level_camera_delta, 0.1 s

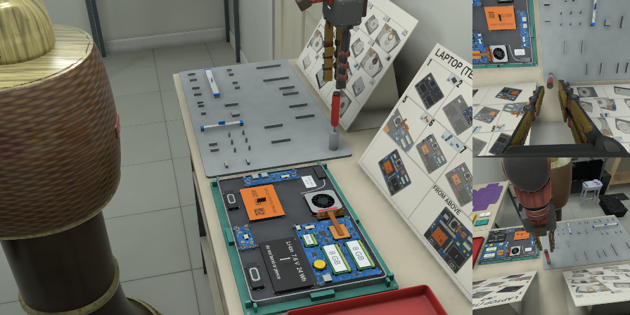R 193 497 1028, 0 100 0, -20 0 98, 32. Camera 1539, -3 56 83, 100 5 0

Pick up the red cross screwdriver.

R501503501500500500500
